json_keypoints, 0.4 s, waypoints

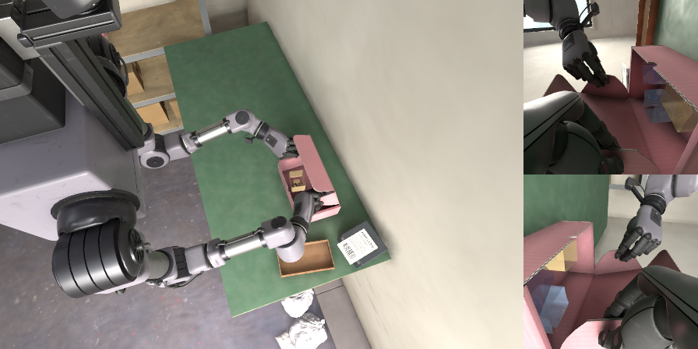R 524 -103 161, 86 10 -50, -1 99 17, 0, tips 15 41 124, 21 53 125, 5 54 125, -12 42 56, -28 39 51. L 525 103 163, 86 -11 -50, 2 98 -19, 0, tips 15 -38 124, 21 -50 126, 5 -51 125, -12 -43 55, -28 -40 51. Base. Camera 267 -379 1057, 10 43 -90, 95 -30 -3
{"right": {"points": [421.0, -114.8, 221.4, 524.2, -112.6, 159.3, 523.9, -92.9, 162.7], "thumb": [15.2, 40.7, 123.8], "index": [21.0, 53.4, 125.1], "middle": [5.0, 53.8, 125.1], "ring": [-11.7, 42.1, 56.4], "little": [-27.6, 39.5, 51.1]}, "left": {"points": [421.6, 116.3, 223.0, 524.7, 112.8, 160.9, 524.4, 93.1, 164.7], "thumb": [14.7, -38.0, 124.0], "index": [20.7, -50.3, 125.6], "middle": [5.0, -51.4, 125.0], "ring": [-11.8, -42.6, 55.3], "little": [-27.8, -40.4, 50.7]}, "base": [0.0, 0.0, 0.000]}

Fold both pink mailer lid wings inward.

{"right": {"points": [424.8, -125.2, 217.8, 528.4, -116.4, 157.1, 526.7, -96.7, 160.2], "thumb": [15.7, 45.2, 122.3], "index": [21.0, 50.4, 124.1], "middle": [5.0, 50.8, 123.5], "ring": [-11.6, 42.1, 56.4], "little": [-27.3, 39.2, 51.5]}, "left": {"points": [425.7, 125.4, 219.1, 529.5, 116.1, 158.8, 527.8, 96.4, 162.1], "thumb": [17.7, -56.2, 117.1], "index": [19.7, -40.2, 121.3], "middle": [5.0, -42.8, 120.2], "ring": [-11.6, -42.7, 55.3], "little": [-27.5, -40.1, 50.9]}, "base": [0.0, -0.1, 0.000]}
